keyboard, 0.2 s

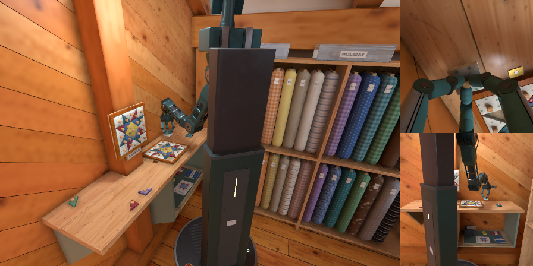R -227 577 1255, 0 100 0, 26 0 -97, 8, tips 0 -12 151, 11 6 151, -10 6 151. Base. Camera 635, 0 42 91, 100 -1 0

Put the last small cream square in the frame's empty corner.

> d5 r9 s31 x8
